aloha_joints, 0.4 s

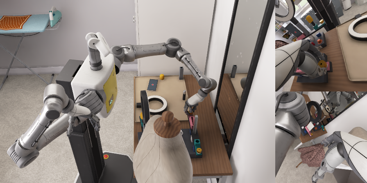R joints 125 147 -66 126 -47 113 158, 131 -427 571, -4 -23 -97, 76 63 -17, 104, tips 9 -10 133, 25 112 135, 7 113 135, -11 113 131. L joints 75 50 -83 84 127 -79 -105, 590 200 152, 1 -3 -100, 81 58 -1, 22, tips 15 -32 134, 25 -70 135, 7 -71 135, -11 -44 66. Torso joints 797. Base. Camera 588 -1190 1515, -19 73 -65, 98 22 -4
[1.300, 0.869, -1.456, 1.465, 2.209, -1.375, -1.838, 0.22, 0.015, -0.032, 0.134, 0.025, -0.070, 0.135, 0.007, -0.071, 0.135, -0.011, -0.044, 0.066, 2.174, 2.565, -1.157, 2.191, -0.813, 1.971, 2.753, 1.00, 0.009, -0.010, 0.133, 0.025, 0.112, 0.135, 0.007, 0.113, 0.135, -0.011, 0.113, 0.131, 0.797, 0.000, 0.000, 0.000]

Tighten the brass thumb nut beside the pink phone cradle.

[1.377, 0.702, -1.532, 1.454, 1.976, -1.734, -2.448, 0.07, 0.016, -0.042, 0.131, 0.024, -0.065, 0.133, 0.007, -0.066, 0.134, -0.011, -0.045, 0.061, 2.170, 2.555, -1.145, 2.182, -0.806, 1.975, 2.760, 1.00, 0.009, -0.010, 0.133, 0.025, 0.112, 0.135, 0.007, 0.113, 0.135, -0.011, 0.113, 0.131, 0.792, 0.000, 0.000, 0.000]
